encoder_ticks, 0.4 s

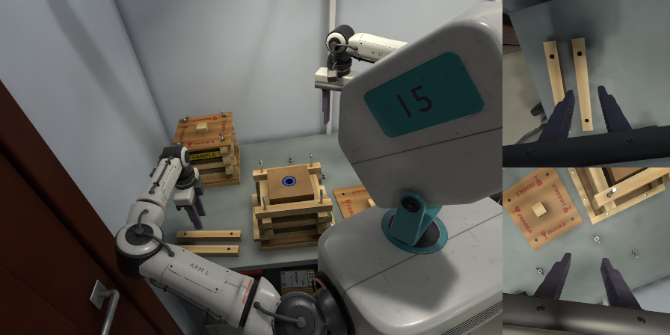R joints 127 17 -120 54 -51 98 85, 558 -174 265, 0 0 -100, 81 59 0, 53. L joints 113 46 -117 77 108 -84 92, 537 338 94, -1 0 -100, 91 -41 -1, 42. Torso joints 273. Base. Camera -154 321 846, 73 -19 -66, -37 -92 -14
3494,2237,682,2666,1465,3161,3012,53,3335,2575,715,2928,3275,1088,3092,42,273,0,0,2048

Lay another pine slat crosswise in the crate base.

3471,2228,663,2562,1450,3191,2997,53,3311,2591,693,2973,3258,1141,3086,42,272,0,0,2048
